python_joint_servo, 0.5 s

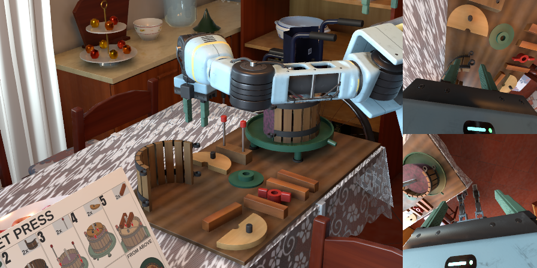R joints 151 28 -89 99 -57 101 -105, 419 -100 418, 0 0 -100, 0 -100 0, 110. L joints -42 99 70 93 94 -91 -57, 449 541 195, 0 -1 -100, -93 -36 1, 44. Torso joints 405. Base. Camera -948 1366 906, 78 -47 -42, -52 -85 -3
right.servo_j([2.640, 0.488, -1.560, 1.735, -0.990, 1.760, -1.834])
right.gripper.move(0.110)
left.servo_j([-0.735, 1.731, 1.225, 1.624, 1.637, -1.588, -0.999])
left.gripper.move(0.044)
torso.move(0.405)
base.move(0.000, 0.000, 0.000)

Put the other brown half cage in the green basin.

right.servo_j([2.641, 0.489, -1.562, 1.736, -0.990, 1.759, -1.835])
left.servo_j([-0.853, 1.849, 1.250, 1.048, 1.674, -1.540, -1.468])
